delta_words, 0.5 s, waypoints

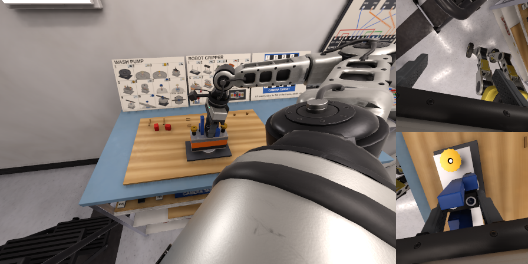R 45 364 382, -16 99 -2, -14 0 99, 50. L -423 117 -207, 0 100 0, 63 0 77, 110. Base. Head -51 45. Camera 505, 0 70 71, 100 0 0

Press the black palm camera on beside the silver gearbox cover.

R down 10 tipaway 0 close 10 L away 1 B500500500
